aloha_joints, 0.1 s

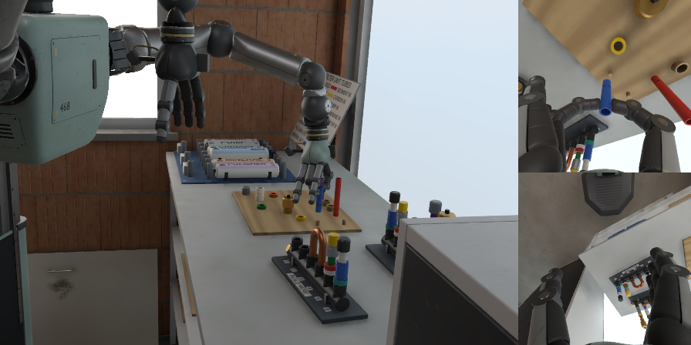R joints 142 25 -103 126 -68 43 104, 361 -65 361, 0 0 -100, 0 100 0, 126, tips 0 -75 145, 23 74 147, 0 74 147, -23 74 147. L joints 104 59 -120 81 -64 12 3, 585 444 101, 12 -10 -99, 37 93 -5, 10, tips 0 16 128, 23 -89 140, 0 -12 130, -23 -89 140. Torso joints 799. Base. Camera 711 -1074 573, -18 95 -27, 98 20 4
[1.806, 1.022, -2.098, 1.417, -1.112, 0.213, 0.045, 0.08, 0.000, 0.016, 0.128, 0.023, -0.089, 0.140, 0.000, -0.012, 0.130, -0.023, -0.089, 0.140, 2.471, 0.439, -1.796, 2.207, -1.192, 0.748, 1.822, 1.00, 0.000, -0.075, 0.145, 0.023, 0.074, 0.147, 0.000, 0.074, 0.147, -0.023, 0.074, 0.147, 0.799, 0.000, 0.000, 0.000]

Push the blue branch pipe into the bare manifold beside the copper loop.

[1.876, 0.999, -2.089, 1.486, -1.170, 0.226, 0.065, 0.00, 0.000, 0.009, 0.125, 0.023, -0.085, 0.142, 0.000, -0.001, 0.125, -0.023, -0.085, 0.143, 2.469, 0.440, -1.798, 2.209, -1.190, 0.744, 1.822, 1.00, 0.000, -0.075, 0.145, 0.023, 0.074, 0.147, 0.000, 0.074, 0.147, -0.023, 0.074, 0.147, 0.801, 0.000, 0.000, 0.000]
